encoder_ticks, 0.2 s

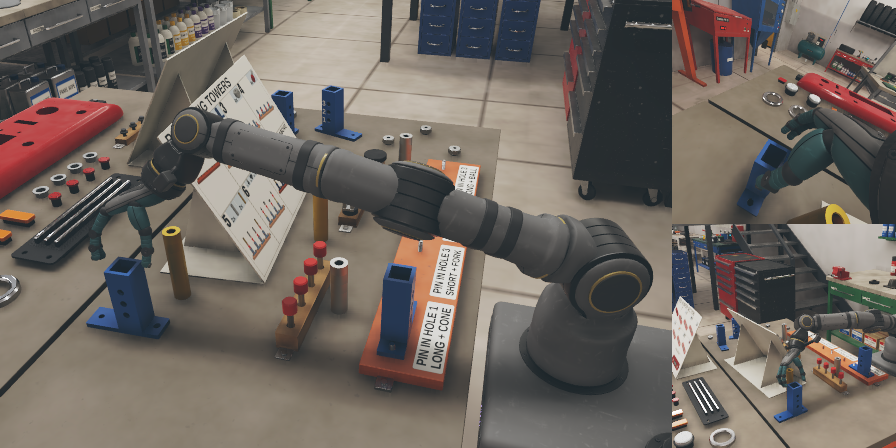R joints -18 66 -59 36 84 63 -13, 712 105 1014, -2 42 -91, 100 4 0, 66, tips 13 0 105, 18 79 105, 3 79 105. Torso joints 530. Base. Camera 218 693 1521, 23 -81 -54, -96 -27 0
1845,2800,1377,2452,3003,2764,1902,66,13,0,105,18,79,105,3,79,105,530,0,0,2048

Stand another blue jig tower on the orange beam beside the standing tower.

1822,2808,1397,2514,3015,2727,1851,48,13,10,105,18,66,105,3,68,105,530,0,0,2048
